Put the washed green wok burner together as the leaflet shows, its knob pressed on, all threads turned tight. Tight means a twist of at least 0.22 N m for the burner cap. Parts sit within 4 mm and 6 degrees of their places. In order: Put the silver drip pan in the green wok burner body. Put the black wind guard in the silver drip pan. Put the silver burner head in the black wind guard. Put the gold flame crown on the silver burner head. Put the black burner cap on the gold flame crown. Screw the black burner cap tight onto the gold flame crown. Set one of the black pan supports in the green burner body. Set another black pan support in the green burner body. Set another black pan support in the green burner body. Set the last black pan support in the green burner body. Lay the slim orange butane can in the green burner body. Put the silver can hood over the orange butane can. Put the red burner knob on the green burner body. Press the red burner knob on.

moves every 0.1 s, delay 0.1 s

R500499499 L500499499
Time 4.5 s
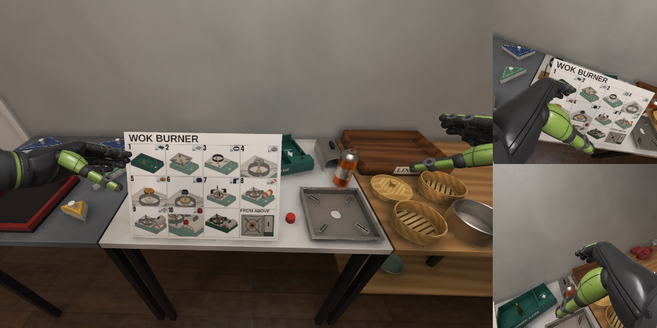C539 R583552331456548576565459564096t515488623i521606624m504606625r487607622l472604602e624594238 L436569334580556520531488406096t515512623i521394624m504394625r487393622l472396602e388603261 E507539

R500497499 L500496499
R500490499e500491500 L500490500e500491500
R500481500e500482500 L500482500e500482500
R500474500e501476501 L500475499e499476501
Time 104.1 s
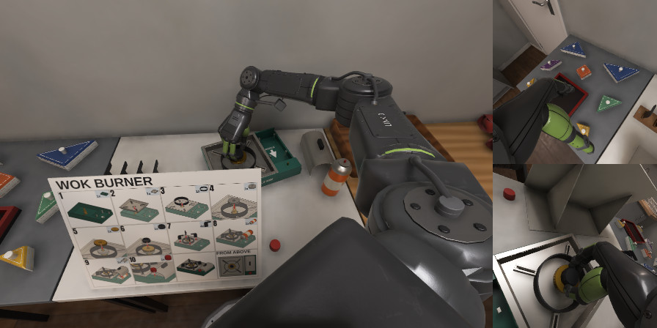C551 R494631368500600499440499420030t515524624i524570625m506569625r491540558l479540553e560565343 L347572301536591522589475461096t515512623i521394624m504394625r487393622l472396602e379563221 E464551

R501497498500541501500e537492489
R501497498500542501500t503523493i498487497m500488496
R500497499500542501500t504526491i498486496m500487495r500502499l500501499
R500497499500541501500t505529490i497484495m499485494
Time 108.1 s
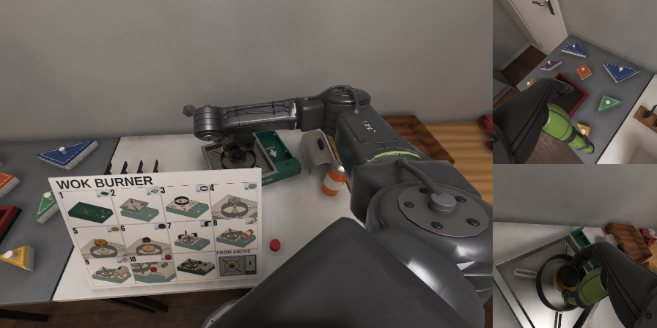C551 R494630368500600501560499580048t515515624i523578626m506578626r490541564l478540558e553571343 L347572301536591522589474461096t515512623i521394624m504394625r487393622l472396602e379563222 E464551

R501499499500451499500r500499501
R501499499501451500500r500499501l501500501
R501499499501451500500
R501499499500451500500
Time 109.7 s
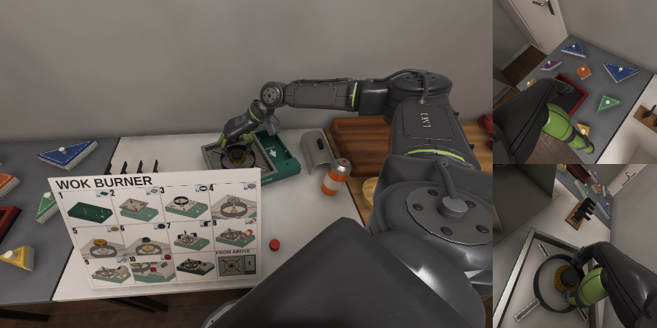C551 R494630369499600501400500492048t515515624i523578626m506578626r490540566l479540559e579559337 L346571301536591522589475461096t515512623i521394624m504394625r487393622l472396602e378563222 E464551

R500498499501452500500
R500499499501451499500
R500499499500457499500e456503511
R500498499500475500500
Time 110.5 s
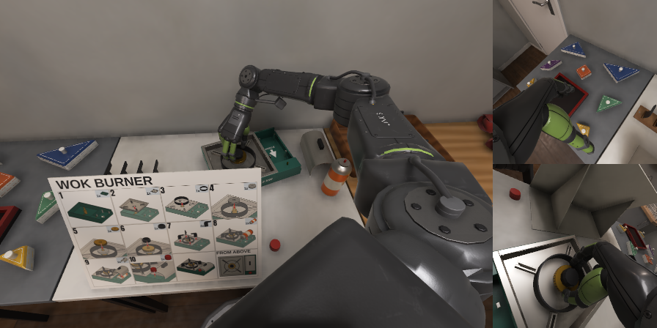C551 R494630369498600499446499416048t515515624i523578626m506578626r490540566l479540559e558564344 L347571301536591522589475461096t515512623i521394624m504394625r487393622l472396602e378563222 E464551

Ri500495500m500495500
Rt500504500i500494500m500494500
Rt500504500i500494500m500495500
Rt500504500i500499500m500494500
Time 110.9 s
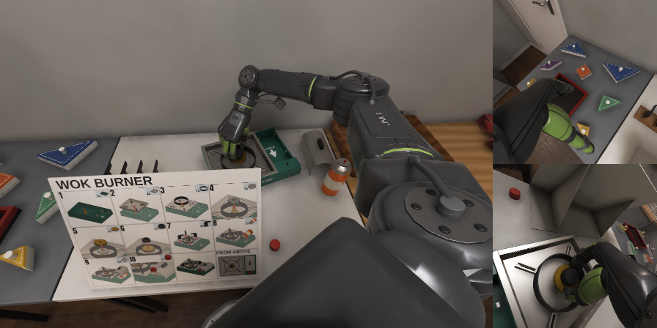C551 R494630369499600499445499416035t515521624i523572626m506571626r490540566l479540559e558564343 L347572301536591522589474461096t515512623i521394624m504394625r487393622l472396602e379563222 E464551

Rt500501500i500497499m500498499
Rt501512498i499492498m500494498r500500499l500500499
Rt502521494i499487497m499490496r500500497l500500497
hold
R501499499500505500500t502521494i499487497m500488496r500500497
R501499499500521500500i498486497r500500497l501501498
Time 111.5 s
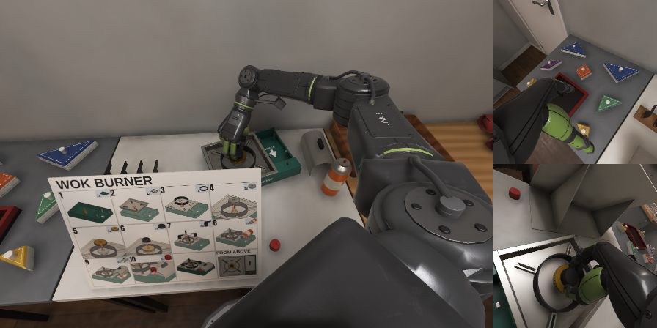C551 R494630369499600500445499417030t515524624i524570625m506569625r490540563l479540557e558564343 L347571301536591522589475461096t515512623i521394624m504394625r487393622l472396602e379563222 E464551

R501499499500535500500t502521494m500488496l501501498
R502498499500541501500t503524493i497485496m499487495r500500497l500501498
R501498499500543501500t503527491i498484495m499486494r500500497l500500498e535492488
R501499499500544501500t504529490i498483495l500500498
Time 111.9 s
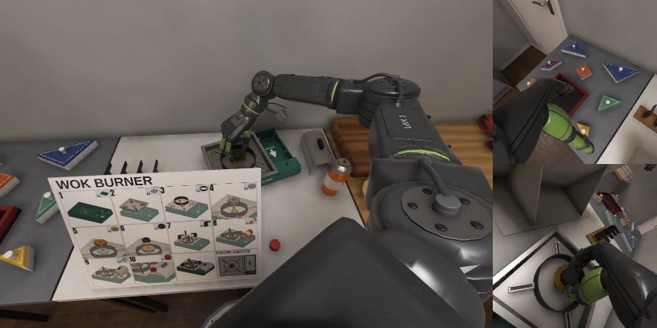C551 R494630369499600501411500454030t514524624i524569626m506568625r490540560l479541554e570564340 L347571301536591522589475461096t515512623i521394624m504394625r487393622l472396602e378563222 E464551

R500499499500542501500r500501498l500501498
R500499498500536501500m500486495l500501498
R500499498500532501500r499501498
R500500498499530501500t505527491r499501499
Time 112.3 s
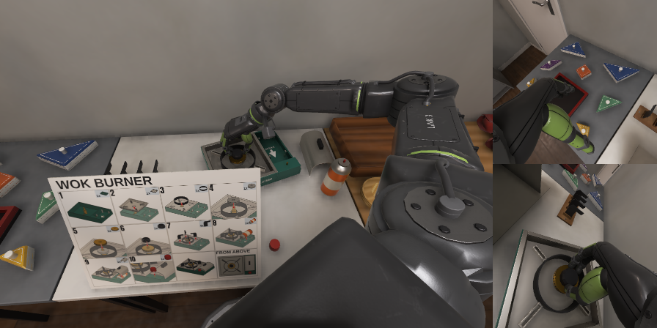C551 R494630369500600502401499511026t514526623i525568625m506567625r491541557l478542552e581560336 L346571301536591522589475461096t515512623i521394624m504394625r487393622l472396602e378563222 E464551

R500502498499530500500t505520494i497488496m500490496
R500502498499530500500t506514497i497491498m500493498r500501500
R500502498499532500500t506509499i498494499m500496499r500501501l500499501
R499503498499534500500t505504500i499497500m500498500r500500503l500499503
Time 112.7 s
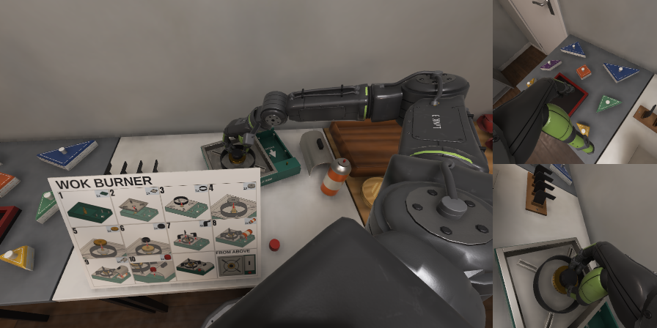C551 R494630369500600501416499554026t514526624i524567625m506566625r490542557l478542551e584558334 L346572301536591522589475461096t515512623i521394624m504394625r487393622l472396602e378563222 E464551

R499502498500537500500
R499502498500541500500i499497499m500499499r500499503l501499503e479510510
R499502498500543500500r500499503
R499502498500543500500t505507499l501499502
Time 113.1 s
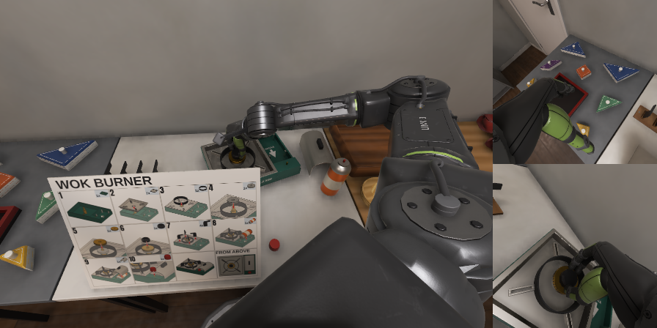C551 R494630369500600501451499587028t514524624i524567626m506566625r490542560l478540554e580562336 L346571302536591522589475461096t515512623i521394624m504394625r487393622l472396602e378563222 E464551

R499502499500543500500
R499502499500543500500e460512512
R499502499499544499500
R499502499499544499500
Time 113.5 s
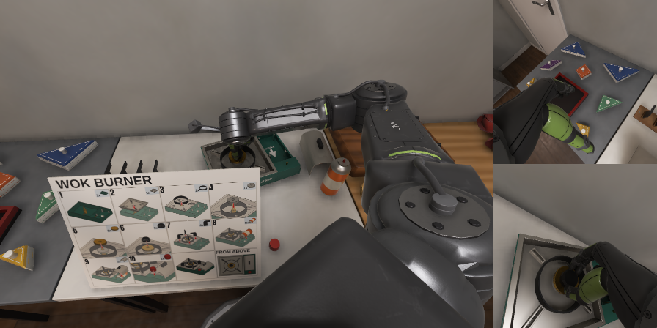C551 R494630369500600501521499598028t514524624i523567625m506566624r490541562l479539556e566567341 L346571302536591522589475461096t515512623i521394624m504394625r487393622l472396602e378563223 E464551

R499502499499543499500
R499502499499541499500e464508503
R500502499499527499500
R501502498500511499500
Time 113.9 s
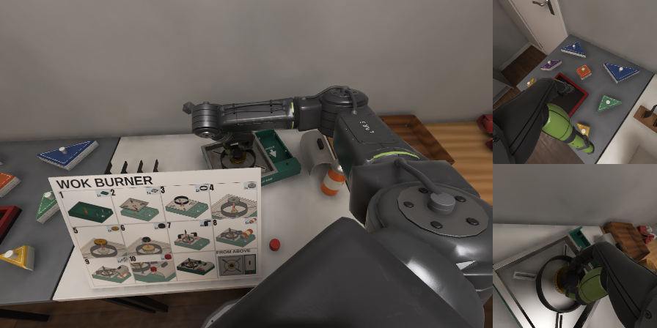C551 R494630369501600500573499569028t516524624i523567625m506568625r490541562l479539556e551571343 L346572302536591522589475461096t515512623i521394624m504394625r487393622l472396602e379563223 E464551

R501502498
hold
Rt501504499i500498500
Rt500502500i500499500m500499500
Rt500499500i500501500m500501500
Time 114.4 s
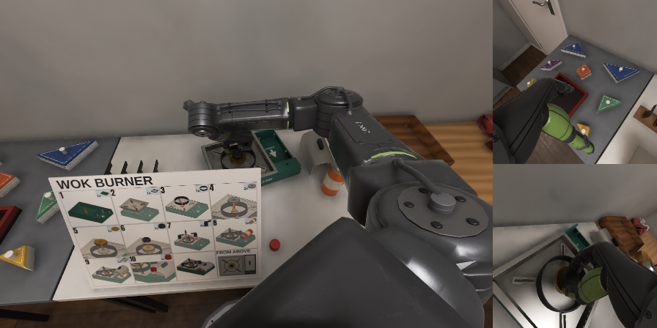C551 R494630369501600501576499565028t517525624i523567625m506568625r490541562l479539556e549572344 L346572301536591522589475461096t515512623i521394624m504394625r487393622l472396602e378563222 E464551

Rt500497500i500503500m500503500
Rt501495500i500505500m500505500
Rt500491500i500511500m500510500r500500502l500500501
Rt499492500i500510500m500510500l500500502
Rt498496500i500506500m500505500r500500502
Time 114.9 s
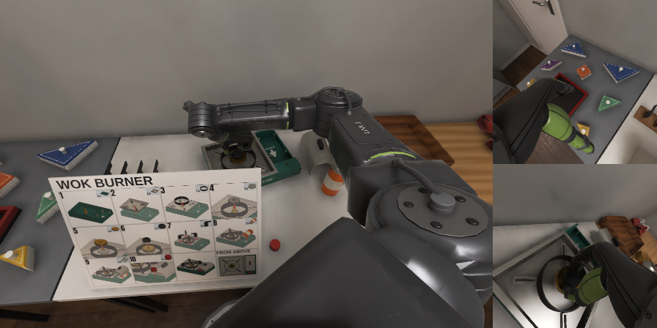C551 R494630369501600500576499565039t517519624i523573625m506574625r490541562l479539556e549572343 L346572301536591522589474461096t515512623i521394624m504394625r487393622l472396602e379563222 E464551

Rr500500502l500500502
Rm500498500
hold
Rr500499501
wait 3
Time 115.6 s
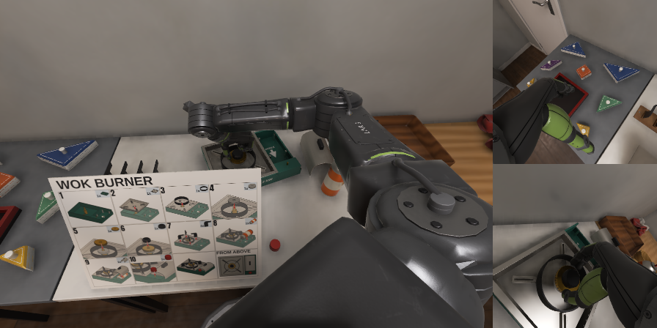C551 R494631369502600500576499565048t515515624i523579625m506578625r490540566l478539559e549572343 L347572301536591522589475461096t515512623i521394624m504394625r487393622l472396602e379563222 E464551

hold
R501500500
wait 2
R501499499
hold
R501499499500498501500
R501499499500484501500
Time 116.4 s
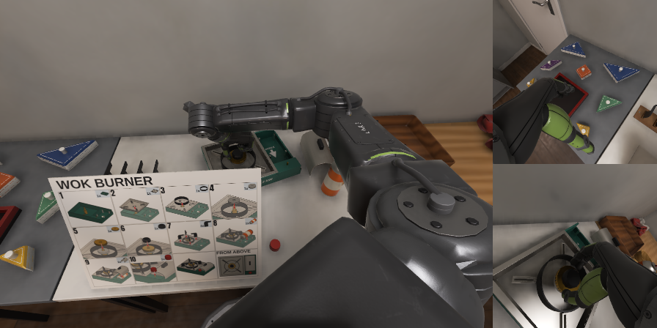C551 R494631369502600500576499565048t515515624i523579625m506578625r490540566l478539559e549572343 L347572301536591522589475461096t515512623i521394624m504394625r487393622l472396602e379563222 E464551

R502500499500467500500e524489500
R502500498500459500500
R502499498500459500500
R501499498500473500500
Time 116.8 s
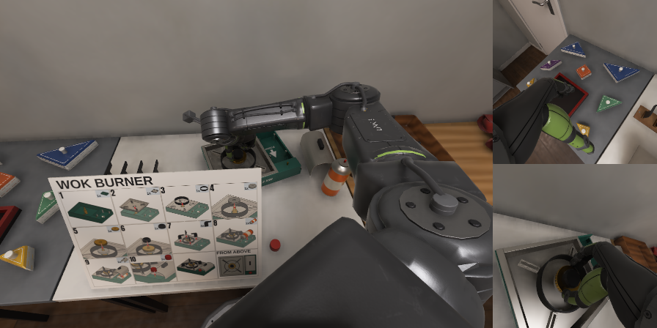C551 R494631369501600500550499586048t515515624i523579625m506578625r490540566l478539559e558568343 L347572301536591522589474461096t515512623i521394624m504394625r487393622l472396602e379563222 E464551

hold
R499500499500499501500
Rt500505500i500496500m500496500
R501499499i500495500
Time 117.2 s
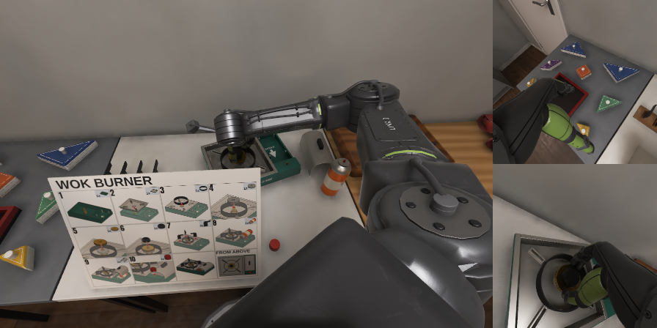C551 R494631369501600500521500598048t515515624i523579625m506578625r490540566l478539559e564567342 L346571301536591522589475461096t515512623i521394624m504394625r487393622l472396602e378563222 E464551

R502498499500500500500m500496500
Rt500504500i500495500m500496500
Rt500504500i500495500m500496500
Rt500504500m500496500
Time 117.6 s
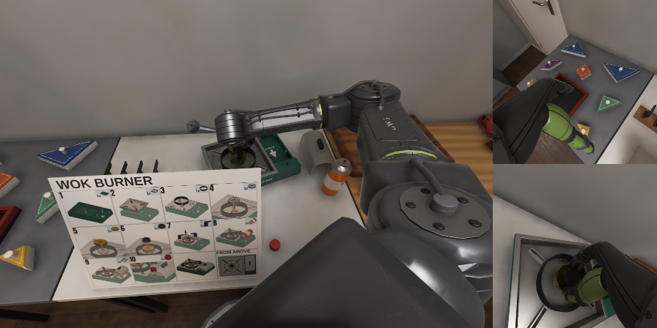C551 R494631369501600500521500598038t515520624i523573625m506573625r490540566l478539559e564567342 L346571301536591522589475461096t515512623i521394624m504394625r487393622l472396602e378563222 E464551

Rt500504500i501500500m500496500
Ri500498500m500499500
Rt501518496i499491498m500493498r500501498l501500499
Rt503531490i498484496m500486495r500500497l501500497
R500499500500501500500t504535486i498482494m500483493r500500497
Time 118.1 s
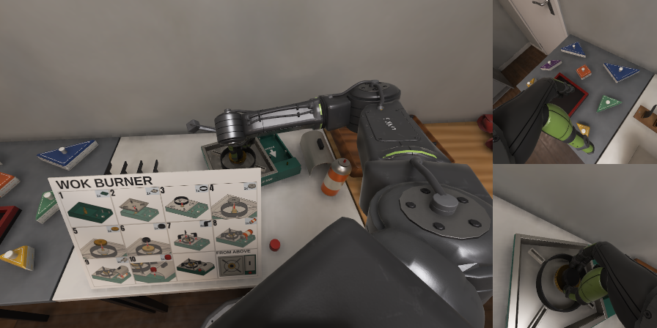C551 R494631369501600500521500598032t515523625i524570625m506570625r490540566l479539559e564567342 L346572301536591522589475461096t515512623i521394624m504394625r487393622l472396602e378563222 E464551

R500499500500508500500t504536486i498480494m499482493r500500497l501500497
R501498500501517500500m499482493r500500497
R501498501501521500500r500500497l500500498
R501498500500521500500t504529490i497486496m500485494r500500497l500500498e482504503
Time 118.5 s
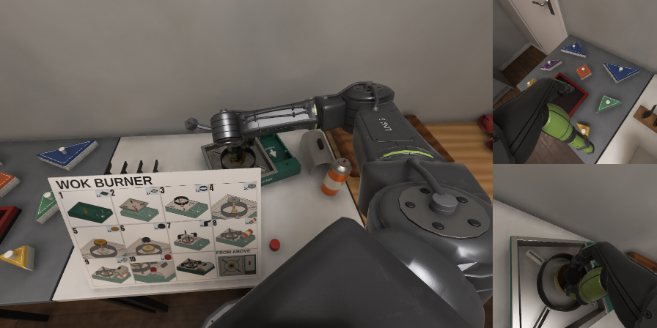C551 R494631368500600500533500595028t515525624i525568625m506569625r490540562l479539555e561568342 L346571301536591522589475461096t515512623i521394624m504394625r487393622l472396602e378563222 E464551

R501498500500521500500t504527491i498487497m500486495l500500498
R501498500501522500500t505526491r500501497l500501498
R502498500501522500500t505525492i498488497m500487495l500501498
R501498499500520500500t505528491i497487496m499486495e482500502
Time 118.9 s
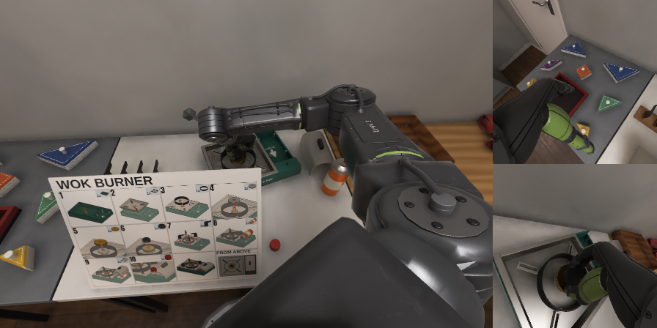C551 R494631369500600499561500579029t513525624i525568625m506569625r490540559l479540553e554571343 L347571301536591522589475461096t515512623i521394624m504394625r487393622l472396602e379563222 E464551

R501498499500513499500t506531489i497486496m499484494r499501499l500501499
Rt506534487i497483495m499482493
Rt507536485i498483494m500482492r500501499l500501499
Rt507536486r500501499
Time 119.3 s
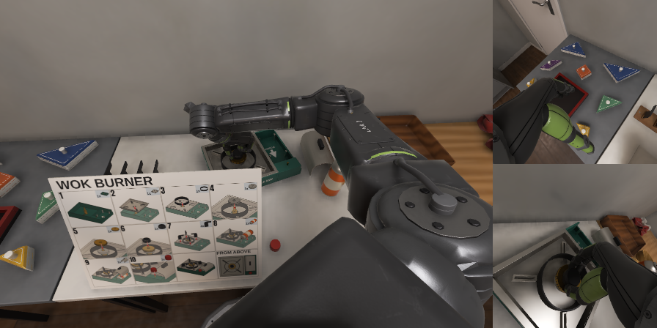C551 R494631368501600499575500566029t514525624i524568625m506569625r490541557l478541551e549571343 L347572301536591522589474461096t515512623i521394624m504394625r487393622l472396602e379563222 E464551

Rt505529490i498486496m499485494
Rt501511497i498495499m499494498
Rt499499500i499501500m499501500r500499501l500500501
Rt500497500i499503500m500503500
Rt500496500i500505500m500505500
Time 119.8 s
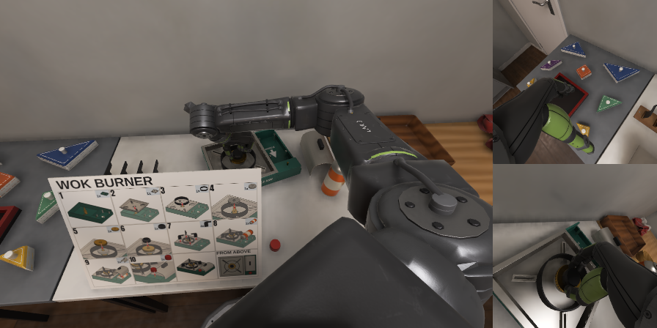C551 R494631368501600499575500566033t513523624i524570626m506571625r490541557l478542551e549571343 L347572301536591522589475461096t515512623i521394624m504394625r487393622l472396602e379563222 E464551

R501499499t501491500i500510500m500510500r500499502l501498502
Rt501492500m500506500r500499506l500499503
Rt501496500i500504500l501498506
R500500499500499501500
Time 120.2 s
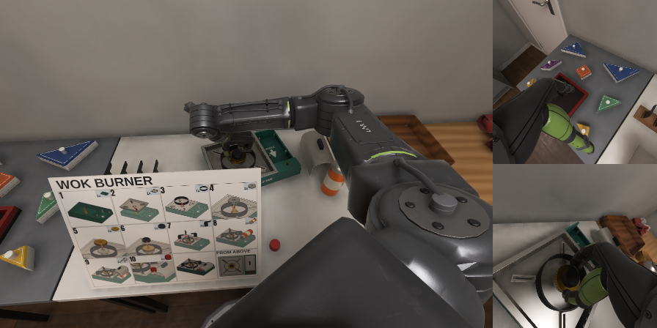C551 R494631369501600500575500566050t514515624i524579626m506579625r490540561l478540554e549571344 L347572301536591522589475461096t515512623i521394624m504394625r487393622l472396602e379563222 E464551

R501499499500487501500r500500502l501499504
R502498500501473500500r500500502
R502498499501465500500r500500502l500500502e525488499
R501499499501465500500r500500502
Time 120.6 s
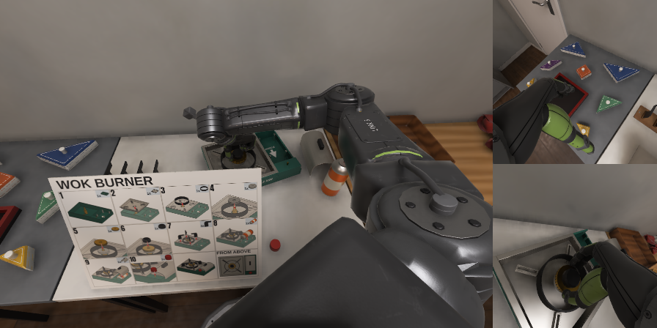C551 R494631369500600500561500580049t514515624i524579626m506579625r490540564l479539559e554570343 L347572301536591522589474461096t515512623i521394624m504394625r487393622l472396602e379563222 E464551

R501498499501478500500
R501499499500492500500
hold
Rt501505500i500495500m501495500
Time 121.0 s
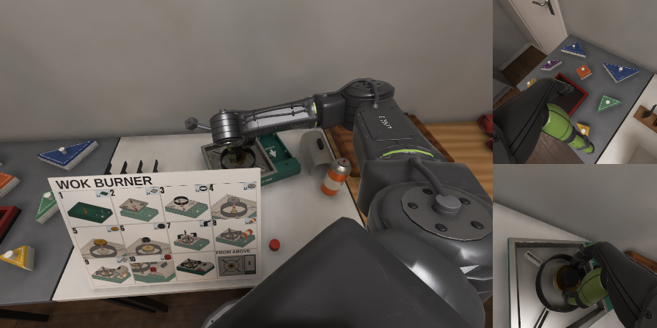C551 R494631369500600501530499595049t514515624i524579626m506579625r490540566l479539560e561566343 L346571301536591522589475461096t515512623i521394624m504394625r487393622l472396602e378563222 E464551

hold
Rt500505500i500494500m500495500
Rt500504500i500494500m500495500
Rt500503500i500494500m500495500
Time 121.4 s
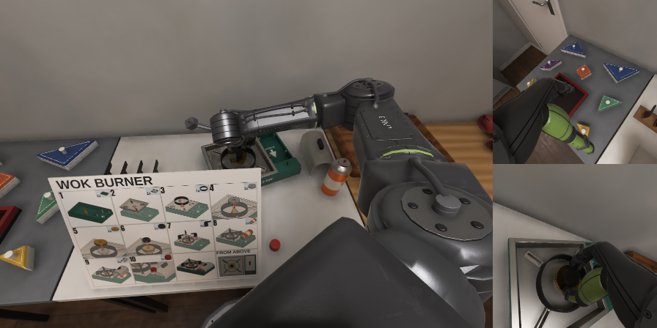C551 R494631369500600501531499595038t515520624i524573626m506573625r490540566l479539560e562566342 L347571301536591522589475461096t515512623i521394624m504394625r487393622l472396602e379563222 E464551

Rt500503500i500494500m500495500
Rt500499500i500499500m500498500
Rt501512498i499493498m500495498r500500499l500500499
Rt502526493i498487496m499489495r500500497l501500497
Rt504537487i497481494m499483493
R500498499500501500500t503535487r500500497l501501497
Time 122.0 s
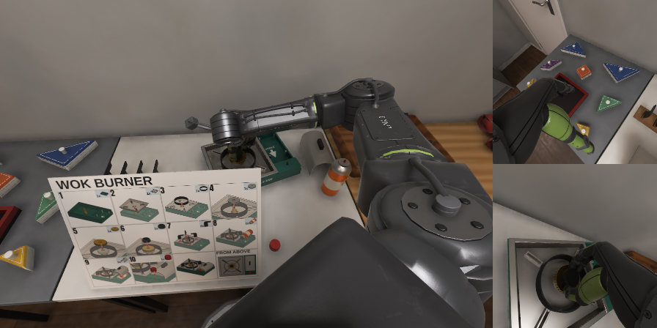C551 R494631369500600501531499595031t515523624i524568625m506569625r490540565l479539559e562566342 L346572301536591522589475461096t515512623i521394624m504394625r487393622l472396602e378563222 E464551

R501498499500509500500t503535487i497480494m500482493r500500497l501500497
R501498499500519501500
R501498499500524500500i498481494r500500497l500500498
R501498499500524500500
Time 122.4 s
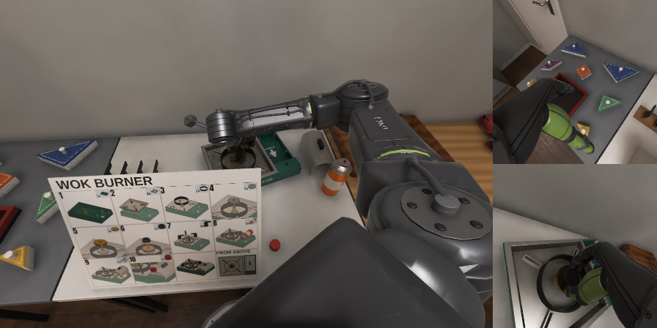C551 R494631369500600501543500590029t514524624i524567625m507569625r490540561l479539555e558568343 L347572301536591522589475461096t515512623i521394624m504394625r487393622l472396602e379563222 E464551

R501498499500524500500t506536486r500501497l500500498e480504502
R502498498500523500500
R502498498500515500500t509536486l500501498
hold
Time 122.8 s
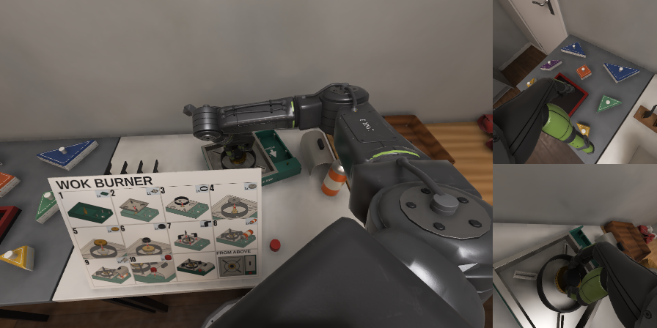C551 R494631369500600501572499569029t511524624i525567625m507570625r491540558l479539553e551570343 L347572301536591522589474461096t515512623i521394624m504394625r487393622l472396602e379563222 E464551

Rt510536486m498481492r499501499
hold
Rt509529490i496486495m498484494l500501499
Rt503512498i498494499m500494499r501500500l500501500
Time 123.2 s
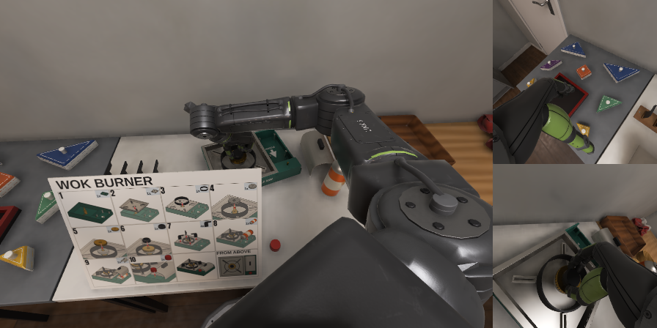C551 R494631369500600501575499566029t512524624i525567625m507569625r490541557l479540552e550570343 L347571301536591522589475461096t515512623i521394624m504394625r487393622l472396602e379563221 E464551

Rt499499500i500501500m501501500l500499500
Rt499497500i501502500m501503500l500499501
Rt500496500i500504500m501505500
Rt502490499i499511499m500511499r499499502l500500502
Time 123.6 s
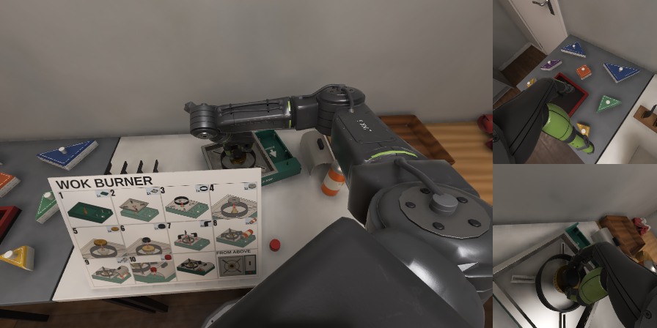C551 R494631369501600501575499566034t511521624i526569626m507571626r491541557l478540552e550570343 L347571301536591522589475461096t515512623i521394624m504394625r487393622l472396602e379563222 E464551

Rt503492500m500507500r499499506l501499505
Rt503496500i499506500m499503500
R500498500t502501500i499501500l500500502
R500491499t501502500i499499500r500500502l500500502e499492502
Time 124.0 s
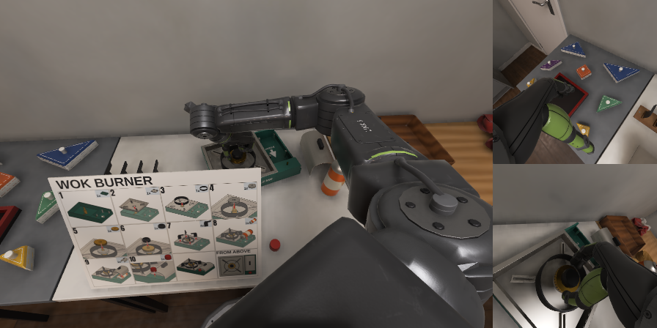C551 R494631369501600501575499566051t514513624i524580625m507579625r490540562l479539557e550570344 L347572301536591522589475461096t515512623i521394624m504394625r487393622l472396602e379563222 E464551

R500482499500498500500t501506500i499495500m500495500r500500504l500500503e500483504
R499479499501492501500t500512500i500488500m500488500r500500503e505483503
R496482498502486501500t500511500i500488500m500488500e507486502
R494485497502482501500t500510500i500493500m500494500e508490501
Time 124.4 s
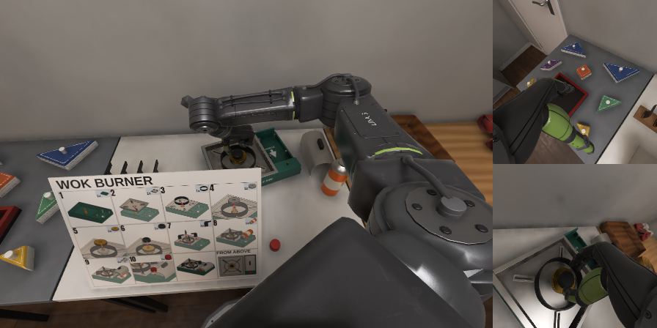C551 R493624368499600502570499572034t515522624i524571625m507571626r490540566l478539559e551565345 L347572301536591522589474461096t515512623i521394624m504394625r487393622l472396602e379564222 E464551

R492486497502481501500t500502500i500495500m500496500
R490486496502481502500t500502500m500497500
R487486496502481502500i500498499m500497499
R486488496502482502500t501513497i499494498m499493497r500500498l501500498
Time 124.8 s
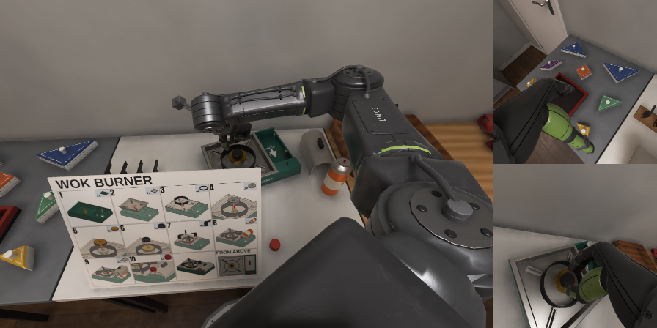C551 R489618367496600504546498589022t515527624i524564625m507565626r490540566l478539559e554561345 L347571301536591522589475461096t515512623i521394624m504394625r487393622l472396602e378563222 E464551

R485489496502482502500t500503499i500499500m500498499r500500501l501500500
R484490495502481503500t501510497i499495499m500495498r500500498l500500499
R483491495501481503500t499495502i500503502m500504502r500500501l500500501
R482491495501482503500i500503501e501495500
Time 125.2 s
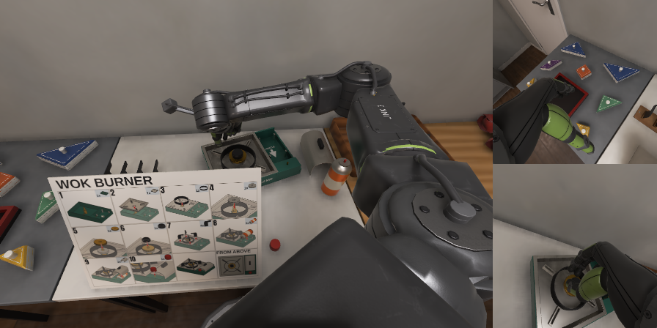C551 R481614366492600505520497598009t516536622i523560624m506560623r490540565l479539559e557559345 L347571301536591522589475461096t515512623i521394624m504394625r487393622l472396602e379563222 E464551

R481492495501482502500e500493501
R480494495501481503500
R480495494501481503500
R479495494501482503500
